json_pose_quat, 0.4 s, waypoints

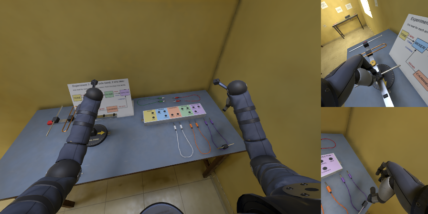R 514 -502 259, 1 1 -100, 42 -91 0, 25, tips 16 19 107, 16 74 107, 6 44 74, -10 41 66, -22 39 59. L 665 287 229, 29 -3 -96, -4 -100 2, 0, tips 16 -38 125, 18 -47 124, 6 -44 64, -10 -41 58, -21 -40 52. Base. Head -12 45. Camera 124 -19 755, 69 -14 -71, -21 -98 0
{"right": {"position": [0.514, -0.502, 0.259], "rotation": [0.002, -0.976, -0.217, -0.005], "gripper": 0.025, "thumb": [0.016, 0.019, 0.107], "index": [0.016, 0.074, 0.107], "middle": [0.006, 0.044, 0.074], "ring": [-0.010, 0.041, 0.066], "little": [-0.022, 0.039, 0.059]}, "left": {"position": [0.665, 0.287, 0.229], "rotation": [0.013, 0.989, -0.019, 0.148], "gripper": 0.000, "thumb": [0.016, -0.038, 0.125], "index": [0.018, -0.047, 0.124], "middle": [0.006, -0.044, 0.064], "ring": [-0.010, -0.041, 0.058], "little": [-0.021, -0.040, 0.052]}, "base": [0.000, 0.000, 0.000], "head": [-0.208, 0.793]}

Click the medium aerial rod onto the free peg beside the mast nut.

{"right": {"position": [0.517, -0.501, 0.259], "rotation": [0.001, -0.976, -0.217, -0.003], "thumb": [0.016, 0.019, 0.106], "index": [0.017, 0.075, 0.107], "middle": [0.007, 0.044, 0.074], "little": [-0.021, 0.039, 0.059]}, "left": {"position": [0.657, 0.303, 0.254], "rotation": [0.048, 0.985, -0.079, 0.149], "gripper": 0.017, "thumb": [0.015, -0.022, 0.124], "index": [0.015, -0.071, 0.125], "middle": [0.006, -0.043, 0.074], "ring": [-0.010, -0.040, 0.065], "little": [-0.021, -0.039, 0.057]}}
